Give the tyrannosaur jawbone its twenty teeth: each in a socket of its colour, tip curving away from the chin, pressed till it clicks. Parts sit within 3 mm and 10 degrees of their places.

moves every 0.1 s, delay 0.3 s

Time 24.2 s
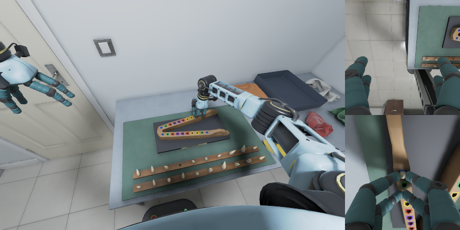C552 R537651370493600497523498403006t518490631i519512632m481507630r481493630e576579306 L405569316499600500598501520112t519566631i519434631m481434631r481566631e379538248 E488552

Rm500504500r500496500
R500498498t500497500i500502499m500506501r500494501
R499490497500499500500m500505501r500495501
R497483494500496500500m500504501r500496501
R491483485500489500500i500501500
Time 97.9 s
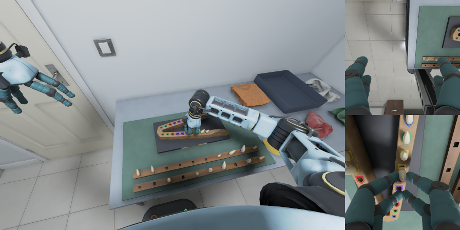C552 R522647339493600499521500402007t519489630i519512631m481505630r481494630e589587295 L405569317500600500598501520112t519566631i519434631m481434631r481566631e379538249 E488552

hold
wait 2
R500500500497500501500
R500500501495500502500t500509497i500484493
R500501501495500502500
R500502500
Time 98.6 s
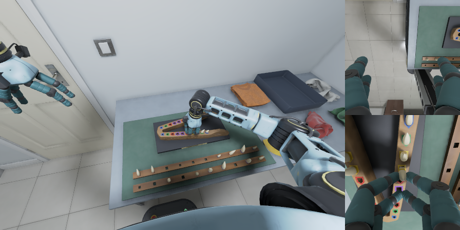C552 R523647339493600499521500402007t519489630i519512631m481505630r481494630e589587295 L405569317499600500598501520112t519566631i519434631m481434631r481566631e379538249 E488552

R500505499
R500508498
R501507498
hold
hold
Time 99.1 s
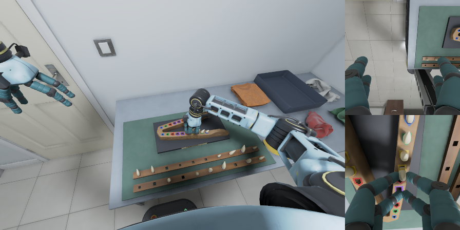C552 R522648339491599494521496402007t519489631i519512631m481505630r481494630e588587296 L405569317499600500598501520112t519566631i519434631m481434631r481566631e379538248 E488552

hold
R500503499t500512495i500481490m500483490r500518490
R500507499t500518490i500471482m500473482r500527482
R500511499t500521489i500468479m500470479r500530479
R500512499
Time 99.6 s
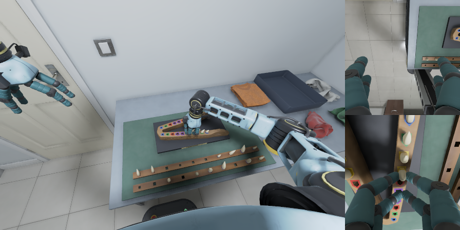C552 R523650339491599494521496402007t519489631i519512631m481505630r481494630e588588295 L405569317499600500598501520112t519566631i519434631m481434631r481566631e379538248 E488552

R500514499
R501517499
Rt500520489i500469481
R501513498
R501506498
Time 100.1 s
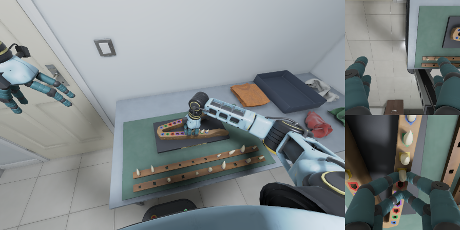C551 R522652340492599494521496402005t519490629i519511630m481505630r481495630e587588297 L405569317499600500598500520112t519566631i519434631m481434631r481566631e379539250 E488552

R501498498
R501496499
R501496498
R500496498
hold
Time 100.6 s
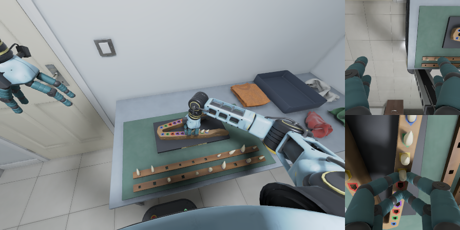C552 R523652340492600494521496402005t519490629i519511629m481505630r481495630e587588296 L404570317500600500598500520112t519566631i519434631m481434631r481566631e379538249 E488552

hold
hold
R500499499
hold
hold
hold
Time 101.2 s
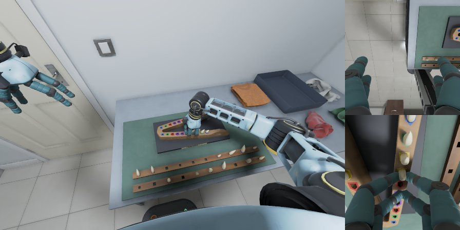C552 R522651339491599493521496402005t519489629i519511630m481505630r481495630e587588295 L405569316499600500598501520112t519566631i519434631m481434631r481566631e378538248 E488552

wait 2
Rm500471479r500529479
Rm500472479r500528479
Rt500520490i500471482m500474480r500526481
Rt500510496i500485493m500488492r500512492
Rt500499500i500501500m500504500r500496500
R500498499t500498500i500502500m500506501r500494501
Rt500500499i500500499m500504501r500496501
R500491499t500499499i500501499m500504500r500496500
R501480499t500495500i500505500m500506500r500493500
R503470498t500492501i500507501m500510501r500490501
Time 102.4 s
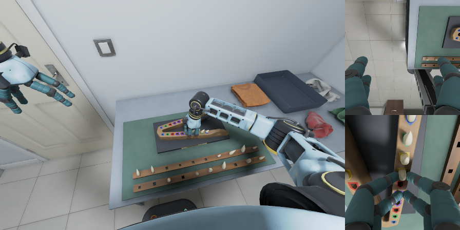C552 R522651339491599494521496402010t519487630i519513630m481508630r481492630e587588295 L405569317499600500598501520112t519566631i519434631m481434631r481566631e379538248 E488552

R507466496t500496502i500504501m500509501
R523472489t500498501i500502501
R545483479501500499500
R566496469m500501500
R578503462502500499500
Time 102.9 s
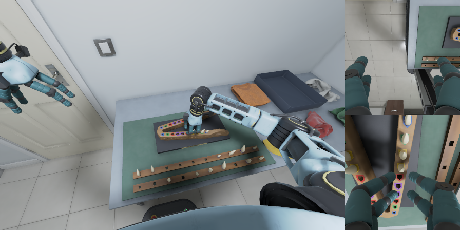C552 R523643339491599494521496402021t519481630i519518630m481517631r481482631e590585296 L405569317500600500598500520112t519566631i519434631m481434631r481566631e379538249 E488552

R583514459
R584526459502499499500m500499500r500501500
R576532463501499498500
R562530470
R541521480
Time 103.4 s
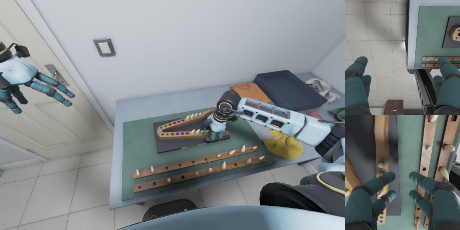C552 R549640327492600497521499402022t519481631i519519631m481520631r481480631e612573280 L405569317500600500598500520112t519566631i519434631m481434631r481566631e378538249 E488552

R521511489500500499500
hold
hold
R500499499
hold
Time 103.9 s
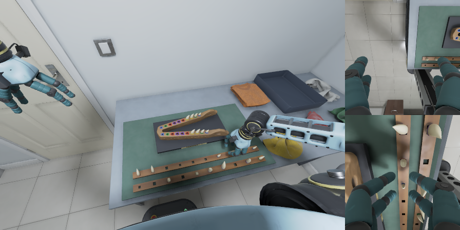C552 R573652315493600498521500402022t519481631i519519631m481519631r481481631e621557268 L404569317499600500598501520112t519566631i519434631m481434631r481566631e378538249 E488552

R500508499500499500500
R499522498501498500500i500499500m500499500
R499530498t500502500i500496499m500496499r500503499
R500530498t500505498i500491497m500491497r500509497
R500523499500499500500t500502500i500496499m500496499r500504499
R500516499t500505499i500492498m500492498r500508498
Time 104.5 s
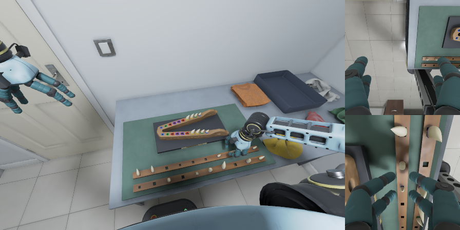C552 R574653315494600498522499402022t519481631i519519631m481519631r481481631e621559268 L405569317499600500598501520112t519566631i519434631m481434631r481566631e378538249 E488552

R500509499t500502502i500499502m500499502r500501502
Rt500502501i500499502m500499502
Rt500497501i500504502m500499502r500501502
Ri500503500m500497501r500503501
Rm500495500r500505500
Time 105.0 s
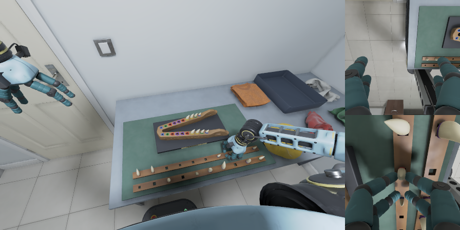C552 R574664315493600498524500403010t519486630i519512630m481511629r481489629e619565270 L405569317499600500598501520112t519566631i519434631m481434631r481566631e378538249 E488552

Rm500495500r500505500
Rm500495500r500505500
Rt500504499i500495499m500496498r500504498
Rt500509497i500488496m500490495r500510495
Rt500505500i500496501m500498500r500503500
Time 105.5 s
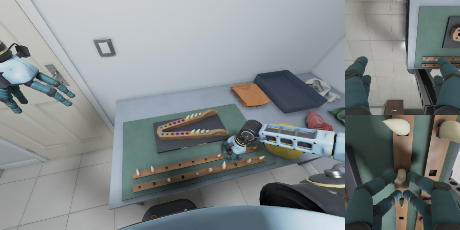C552 R574665315493600498524500403016t519483631i519515631m481508631r481492631e619566270 L404569317499600500598501520112t519566631i519434631m481434631r481566631e378538249 E488552

Rt499500500i500499500m500498499r500502499
Rt500504498i500493497m500492496r500508496
Rt500508496i500487493m500485492r500514492
Rt500510496i500485493m500484492r500516492
R500493499m500484492
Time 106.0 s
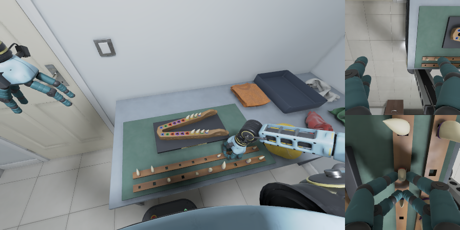C552 R574665315493600498524500403011t518486631i519513631m481507632r481493632e619565270 L405569317499600500598501520112t519566631i519434631m481434631r481566631e378538249 E488552

R499484499
R494468503
R487452509
R471442521500501500500
R454438533
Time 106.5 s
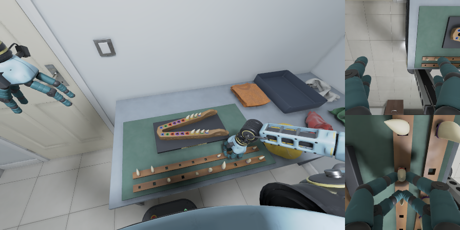C552 R573663315493600498524500403008t518487630i519511630m481505631r481494631e620564269 L405569317499600500598501520112t519566631i519434631m481434631r481566631e378538249 E488552

R439446543
R432460549500501500500e459546550
R429476551
R428489551
R427497551501501500500
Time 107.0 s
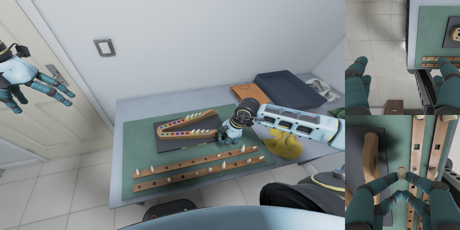C552 R560640325494600498523500403007t518487630i519511630m481505631r481494631e617566275 L404569317499600500598501520112t519566631i519434631m481434631r481566631e378538249 E488552

R427502550
R432512547
R440524541501501501500
R455531530
R473530518
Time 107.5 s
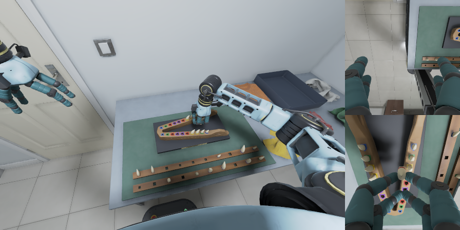C552 R529635348494600497522499402007t518487630i519511630m481505631r481494631e590582298 L405570317499600500598501520112t519566631i519434631m481434631r481566631e378538248 E488552

R489522508502500500500
R498512502
hold
hold
hold
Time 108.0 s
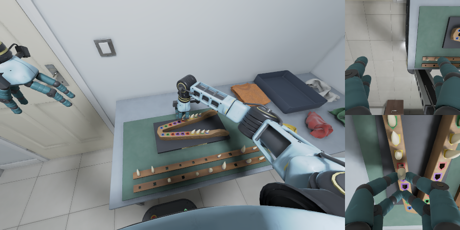C552 R511645360493600497521499402007t518487630i519511630m481505631r481494631e568584305 L405570316500600500598501520112t519566631i519434631m481434631r481566631e379538248 E488552

hold
R501500499
R501501499
R501505499
R501507499
R501506499
